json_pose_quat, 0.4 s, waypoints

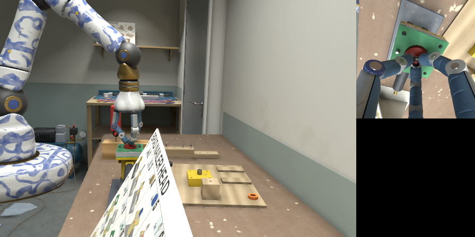R 422 -44 171, 2 1 -100, 99 -16 2, 9, tips 0 -13 146, 12 6 146, -10 6 147. Base. Camera 440 -921 400, 14 97 -18, 99 -14 3
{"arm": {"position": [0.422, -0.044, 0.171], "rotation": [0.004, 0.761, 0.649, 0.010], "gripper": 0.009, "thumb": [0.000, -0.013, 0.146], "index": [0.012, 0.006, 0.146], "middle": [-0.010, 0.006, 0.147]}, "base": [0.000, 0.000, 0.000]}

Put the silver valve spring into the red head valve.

{"arm": {"position": [0.422, -0.042, 0.166], "gripper": 0.000, "thumb": [0.000, -0.004, 0.143], "index": [0.003, 0.000, 0.141], "middle": [0.001, -0.001, 0.140]}}
